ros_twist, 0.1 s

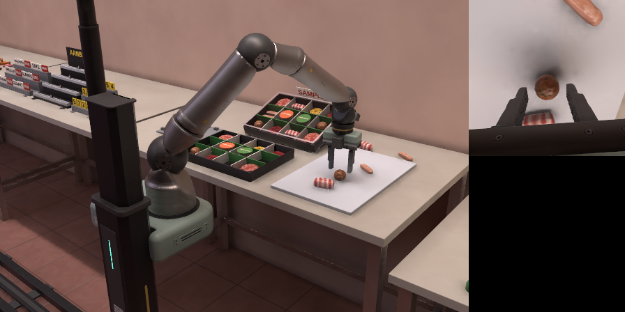R 512 -272 59, 0 0 -100, 20 -98 0, 52. Base. Camera -831 -1109 762, 66 64 -39, 69 -72 -3

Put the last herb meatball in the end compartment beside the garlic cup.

twist: {linear: {x: -0.004, y: 0.000, z: -0.016}, angular: {x: 0.00, y: 0.00, z: 0.00}}
gripper: {position: 0.052}
cmd_vel: {linear: {x: 0.000, y: 0.000}, angular: {z: 0.00}}
